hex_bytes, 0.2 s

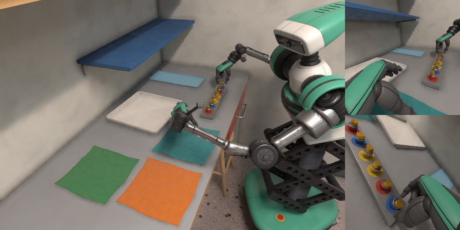R 277 697 1373, 0 100 -2, -99 0 -13, 20, tips 15 23 124, 15 71 125, 7 43 70, -10 40 61, -22 40 56. L 53 645 944, 43 74 51, 41 35 -84, 96, tips 15 12 123, 21 -106 124, 4 -106 125, -12 -107 122, -28 -104 102. Base. Camera 760, -3 56 83, 100 5 0

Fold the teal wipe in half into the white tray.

80B8017A88097E581DCA98008008008008008008008008008077F4814802806811800800800800800800000800800800800800800800800800800800800800800800800800800
